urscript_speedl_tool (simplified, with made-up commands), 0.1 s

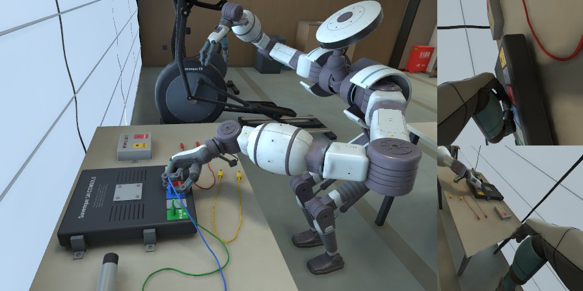R 4 345 1529, 0 100 0, -73 0 -68, 119, tips 21 -14 152, 30 130 154, 6 130 154. L -119 563 727, -38 49 -78, 88 -8 -47, 0, tips 23 -42 134, 28 -68 136, 9 -56 79. Base. Camera 635, 2 48 88, 100 -5 0

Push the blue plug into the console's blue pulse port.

right: speedl(in_tool([0.000, 0.000, 0.000, 0.00, 0.00, 0.00]), a=5)
right: rq_move(0)
right: set_thumb([0.000, 0.000, 0.000])
right: set_index([0.000, 0.000, 0.000])
right: set_middle([0.000, 0.000, 0.000])
left: speedl(in_tool([-0.015, 0.001, -0.010, 0.00, 0.00, 0.00]), a=5)
left: rq_move(255)
left: set_thumb([-0.024, 0.094, 0.058])
left: set_index([-0.017, -0.079, 0.056])
left: set_middle([0.000, 0.000, 0.000])
set_base([0.000, 0.000, 0.00])
